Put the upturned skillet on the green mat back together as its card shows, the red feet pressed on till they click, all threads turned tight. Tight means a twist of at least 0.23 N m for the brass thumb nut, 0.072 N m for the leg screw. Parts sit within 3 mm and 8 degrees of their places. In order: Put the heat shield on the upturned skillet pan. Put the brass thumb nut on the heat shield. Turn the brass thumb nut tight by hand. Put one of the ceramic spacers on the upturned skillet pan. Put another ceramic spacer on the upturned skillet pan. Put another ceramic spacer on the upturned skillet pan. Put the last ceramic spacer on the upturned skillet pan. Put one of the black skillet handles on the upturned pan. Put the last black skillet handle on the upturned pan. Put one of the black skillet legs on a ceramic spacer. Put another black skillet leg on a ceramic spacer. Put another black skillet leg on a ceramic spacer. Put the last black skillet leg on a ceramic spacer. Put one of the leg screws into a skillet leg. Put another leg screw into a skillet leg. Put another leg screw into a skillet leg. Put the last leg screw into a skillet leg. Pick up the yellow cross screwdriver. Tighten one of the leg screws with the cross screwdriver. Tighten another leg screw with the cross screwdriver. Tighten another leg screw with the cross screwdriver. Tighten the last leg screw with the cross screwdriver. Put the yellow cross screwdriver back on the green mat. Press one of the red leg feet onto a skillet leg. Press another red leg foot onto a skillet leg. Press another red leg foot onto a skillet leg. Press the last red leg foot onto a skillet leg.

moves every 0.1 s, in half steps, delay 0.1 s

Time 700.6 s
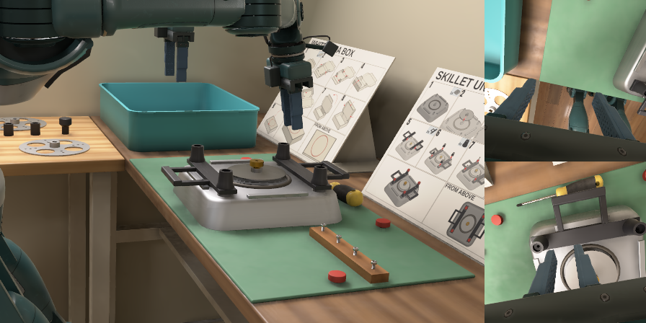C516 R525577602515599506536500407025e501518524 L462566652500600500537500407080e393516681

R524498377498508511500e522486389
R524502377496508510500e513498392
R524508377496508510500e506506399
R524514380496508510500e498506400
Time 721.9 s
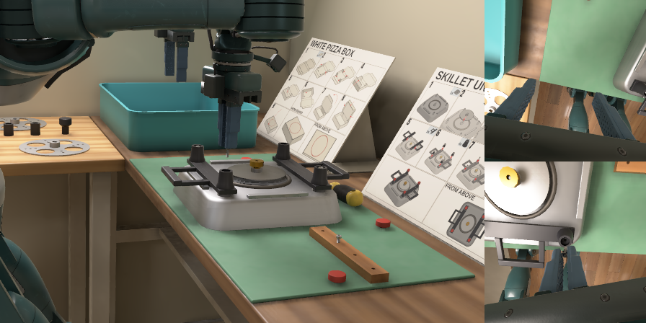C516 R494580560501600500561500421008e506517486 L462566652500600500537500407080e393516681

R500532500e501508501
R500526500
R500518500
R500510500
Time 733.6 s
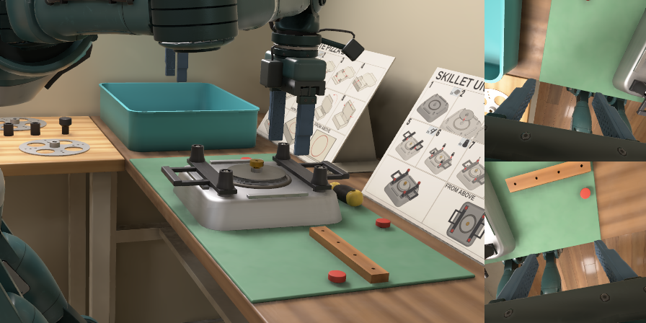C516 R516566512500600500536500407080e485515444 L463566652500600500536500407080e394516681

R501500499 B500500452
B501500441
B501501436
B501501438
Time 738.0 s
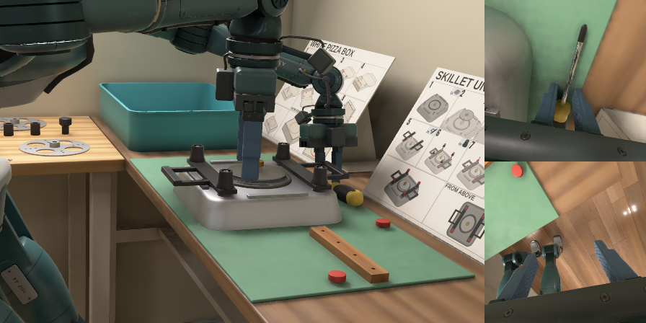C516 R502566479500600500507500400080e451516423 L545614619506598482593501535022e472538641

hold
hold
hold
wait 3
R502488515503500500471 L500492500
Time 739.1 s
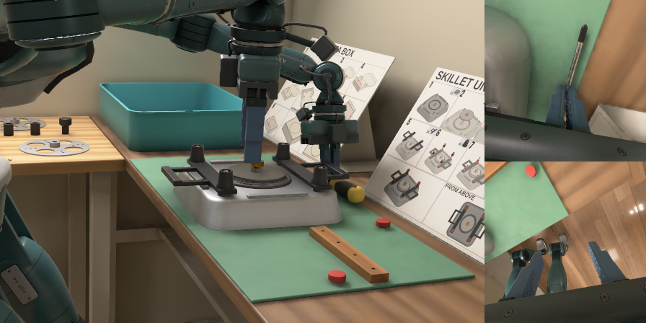C516 R503561486500600507508507401059e454514425 L546612619506598483594500535005e472537641

R510438589545500504500 L503450500
R510436592545500504500 L499420499497500500500
R510436592545500504500 L496400493494502500500
R510436592544500503500 L481396471484506499500
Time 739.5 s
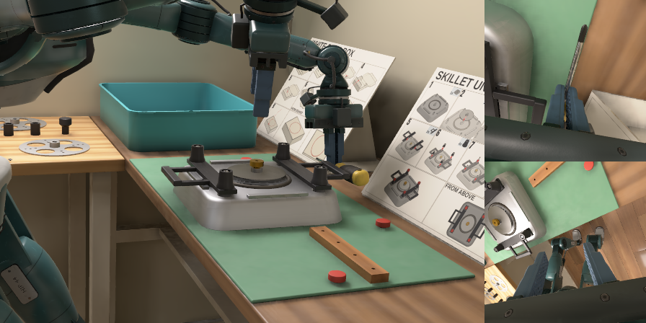C516 R505548506497592538507538408051e459512428 L548601619506598482593501536005e472532643

R512438590544500503500 L464404447474510498500e470462546
R509448585537500502500 L448424427467514497500
R507462575526500502500 L439442410464516494500
R505484554514500500500e520496519 L433456402462514494500
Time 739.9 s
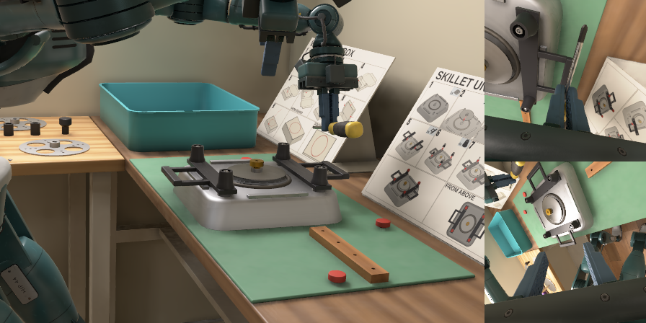C516 R507535525495577564506564424051e464513432 L541581609507594466596504529005e467525652

R501506531506500500500 L431466401462514494500
R499510513 L431472398463514493500
L431474398464514491500
R500502500 L430472399464512491500
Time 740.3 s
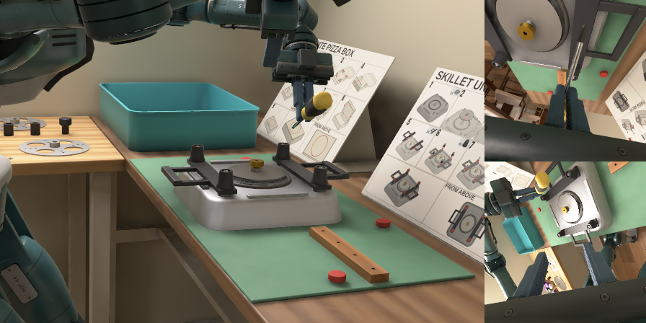C516 R508534533495572569506569428051e468513435 L527573588507581442598505517005e459527659

L430472402464510491500
L437476409469510493500
L445480421476508494500
L460486443486504498500
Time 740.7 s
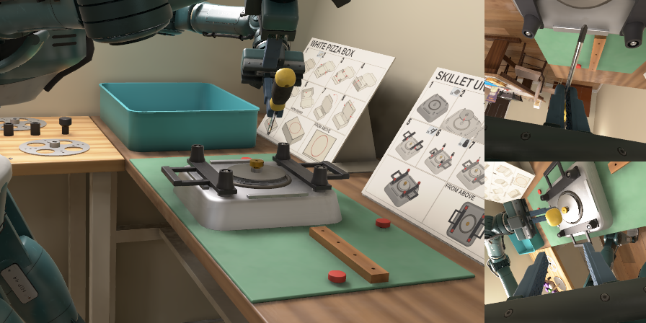C516 R508534533495572569506569428051e468513435 L512567568506564424600501509005e456533662

L473490464
L488496483497500500500
hold
hold
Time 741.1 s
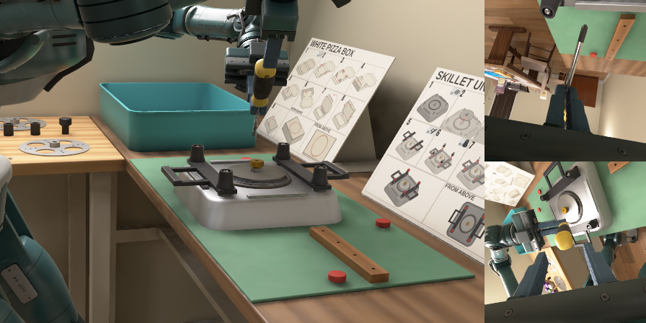C516 R508534533495572569506569428051e468513435 L506565559506559419600500507005e456534661

L500500500
R500502503
R499512513
R497526527
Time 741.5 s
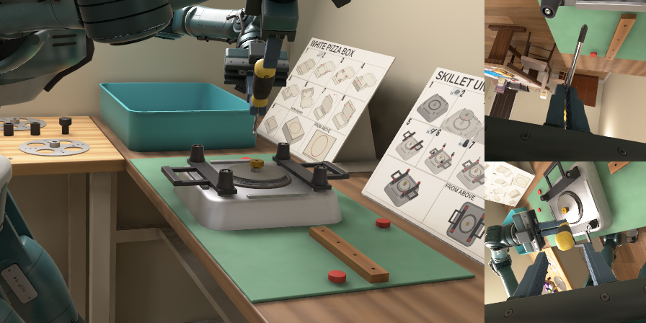C516 R508534533495572569506569428051e468513436 L506565559506559419600500507005e456534661

R494542544500502500500
R495556555
R495556555
R496548548
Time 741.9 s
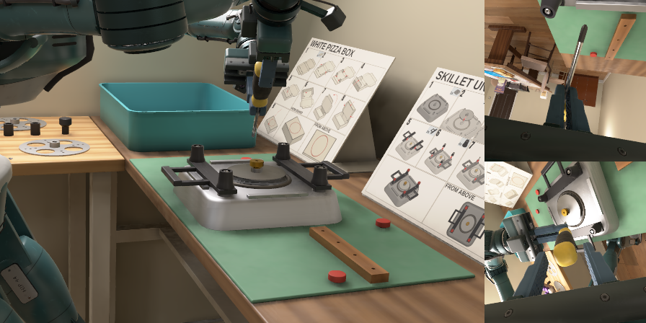C516 R507544543495572569505569428051e472516439 L506565559506559419600500507005e456534661

R497538535e516506521
R498532528
R498520520
R499514513
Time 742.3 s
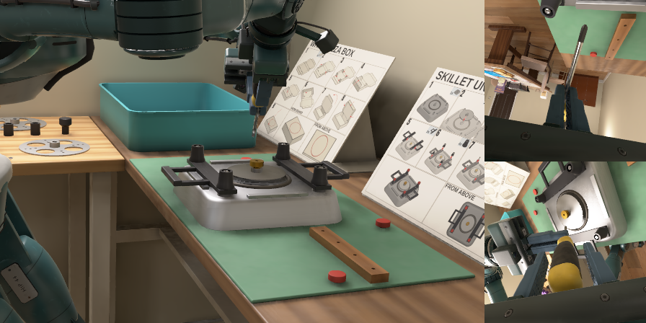C516 R506552551495572569505569428051e476518445 L506565559506559419600500507005e456534661

R500506506
hold
hold
R500500500499502499460
R500500500499500499460
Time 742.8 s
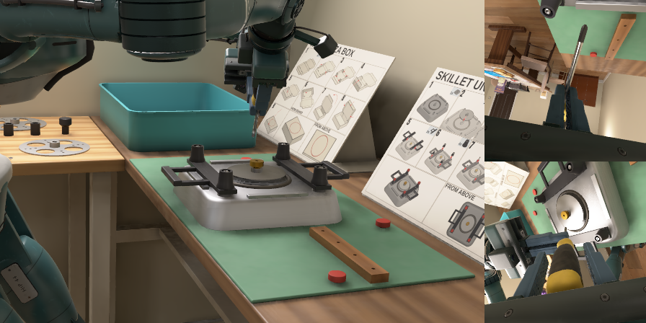C516 R506553552496572569505569428051e477518446 L506565559506559419600500507005e456534661

R500500500500500500460
R500500500501500501461
hold
R500500500500500500500
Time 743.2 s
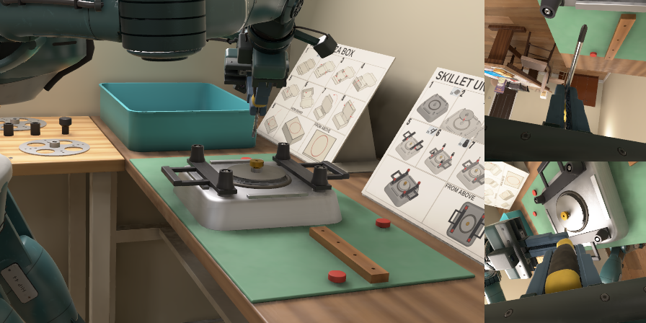C516 R506554552496573569505569428029e477518446 L506565559506559419600500507005e456534661

hold
R500500500
hold
hold
L500500500500500500521
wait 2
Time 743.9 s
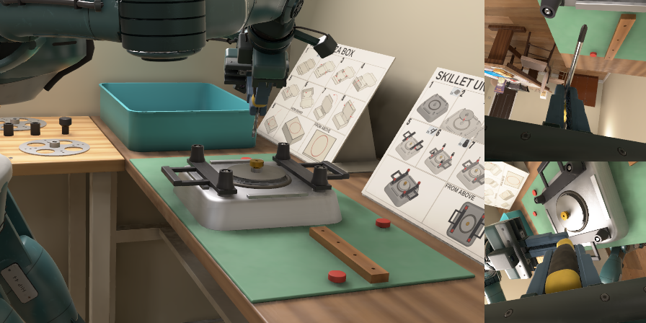C516 R506554552496573569505569428029e477518446 L506565559506559419600500507010e456534661

hold
hold
hold
L499494510
L498482526
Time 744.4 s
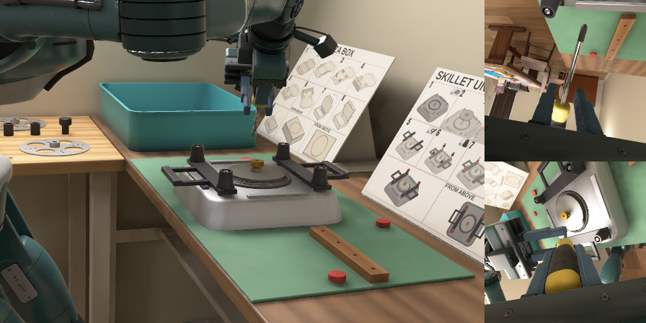C516 R506554552496573569505569428029e477518446 L506565559506559419600500507026e456534661

L493476548507506493500
L488480571518518481500
L486488580527526471540
L484498576533534465540
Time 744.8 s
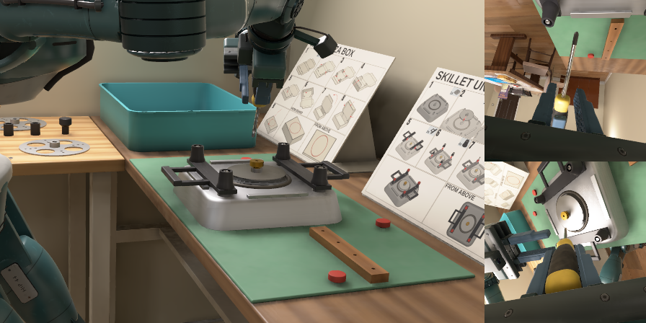C516 R506554552496573569505569428029e477518446 L505561569505563423600494501026e451531666

L484506567536538465540
L485508566536542468540
L485510566536544470533e488476510
Re500500500 L484510567534544472500
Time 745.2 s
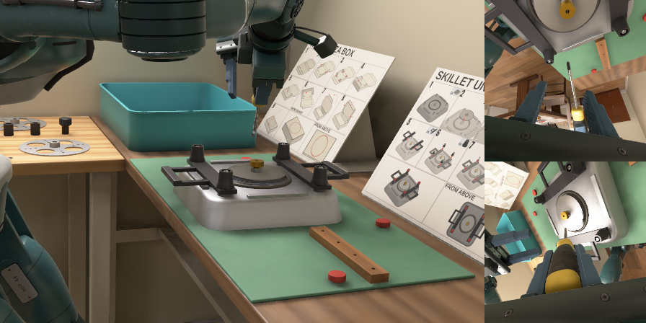C516 R506554552496573569505569428029e477518446 L502561584504579439591472470056e447527670

L482508566534546475500
L484510567535548478500
L484512567535550483500
L484510567535550486500
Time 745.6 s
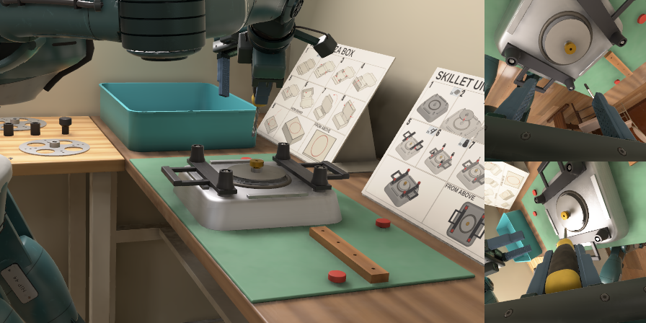C516 R506554552496573569505569428029e477518446 L498563599503591459568468434080e443522672

L484508567534550488500
L484508567534552490500
L485508568534552493500
L484508570531550496500
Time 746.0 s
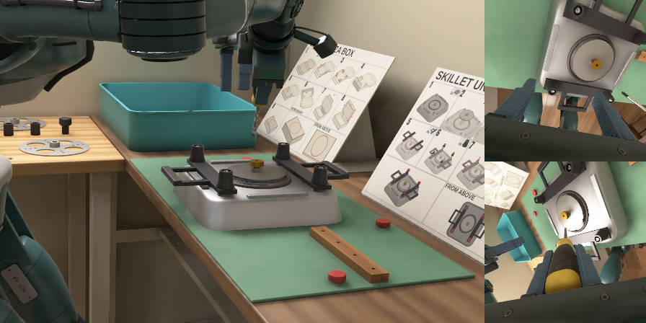C516 R506554552496573569505569428029e477518446 L495565613501598482535483408080e440521674

L484506564524538498500
L488506549514520500500
L493504529506508500500
hold
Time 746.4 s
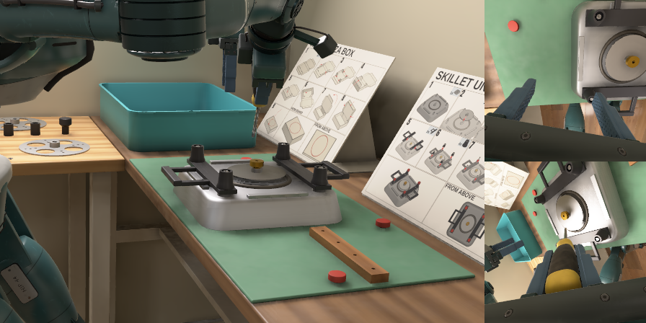C516 R506554552496573569505569428029e477518446 L491566627500600499508499400080e436521676

hold
L500500500
hold
B500500504
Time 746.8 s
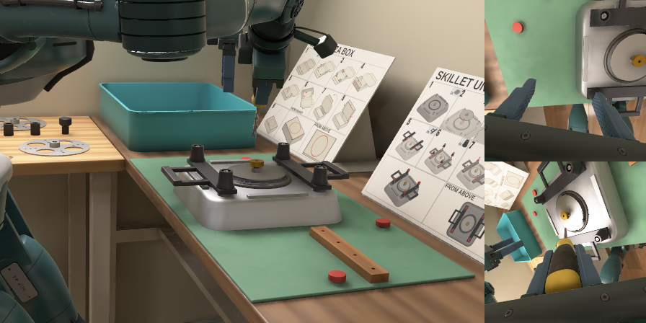C516 R506554552496573569505569428029e477518446 L491567628500600500507500400080e435521676

B500500515
B500500530
B500500545
B500500558
